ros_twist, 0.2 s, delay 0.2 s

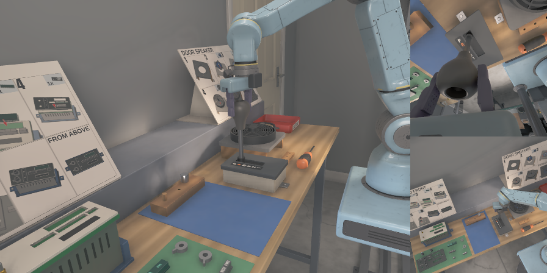R 433 215 202, 0 0 -100, -33 -94 0, 53. Base. Camera 119 919 379, 52 -80 -31, -85 -52 -7

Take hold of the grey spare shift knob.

twist: {linear: {x: -0.031, y: 0.026, z: 0.000}, angular: {x: 0.00, y: 0.00, z: -1.53}}
gripper: {position: 0.043}
cmd_vel: {linear: {x: 0.000, y: 0.000}, angular: {z: 0.00}}
